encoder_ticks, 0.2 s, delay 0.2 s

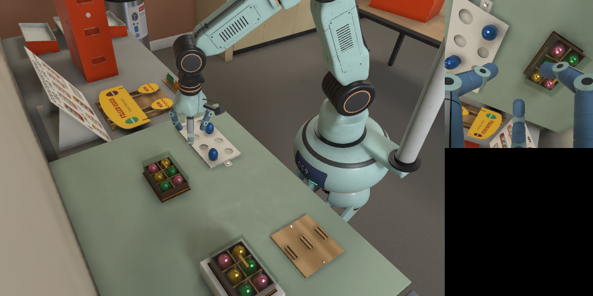R joints 21 12 106 0 53 -20, 403 -173 165, -2 -6 -100, 100 -1 -2, 60, tips 0 -38 147, 33 19 146, -33 19 146. Torso joints 214. Base. Camera 759 506 800, -42 -61 -68, -84 55 3
2286,2183,3248,2044,2650,1818,60,0,-38,147,33,19,146,-33,19,146,214,0,0,2048

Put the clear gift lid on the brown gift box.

done
